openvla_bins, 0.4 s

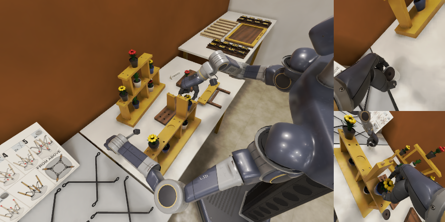R 105 -68 860, -1 68 73, -100 -4 2, 30, tips 15 16 124, 15 77 125, 6 44 67, -10 41 59, -21 41 54. L -256 205 901, 2 67 75, 67 54 -50, 24, tips 15 -18 124, 15 -72 125, 7 -44 66, -10 -40 59, -21 -40 54. Base. Camera 846, -2 -67 -74

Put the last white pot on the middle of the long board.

128 123 124 128 128 128 97 128 123 128 128 134 128 128 128 128 128 128 128 128 128 128 133 96 94 128 128 128 25 128 128 128 128 128 128 128 127 125 127 127 126 128 127 126 128 128 128
